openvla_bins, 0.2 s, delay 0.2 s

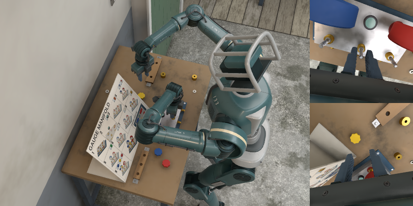R -57 -134 1993, 1 54 84, 72 -59 37, 34. L 89 53 1969, 2 53 85, 22 -83 52, 18. Base. Camera 1784, -1 -53 -85

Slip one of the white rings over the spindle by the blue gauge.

119 124 137 128 117 123 80 128 123 115 128 128 128 43 128 128 128
